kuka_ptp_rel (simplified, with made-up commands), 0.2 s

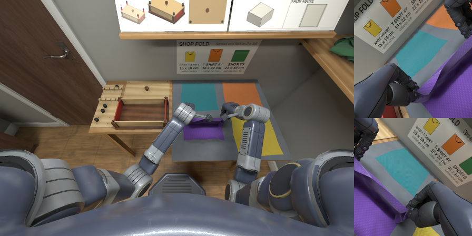R joints 40 5 -24 104 19 -75 -26, 460 -260 107, 0 0 -100, 98 19 0, 0, tips 15 40 124, 22 51 126, 4 46 125, -13 46 122, -28 49 109. L joints -50 19 11 86 -20 -72 26, 462 -68 100, 0 1 -100, -97 23 0, 0, tips 14 -41 125, 22 -52 126, 5 -51 126, -13 -47 122, -28 -49 109. Torso joints 660. Base. Head 0 60. Camera 99 -1 724, 50 0 -87, 0 -100 0

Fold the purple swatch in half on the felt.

R: PTP_REL {A1 -0.75, A2 1.30, A3 -0.31, A4 -3.28, A5 0.11, A6 2.32, A7 0.43}
L: PTP_REL {A1 1.04, A2 0.91, A3 0.30, A4 -3.22, A5 0.21, A6 2.56, A7 -0.49}
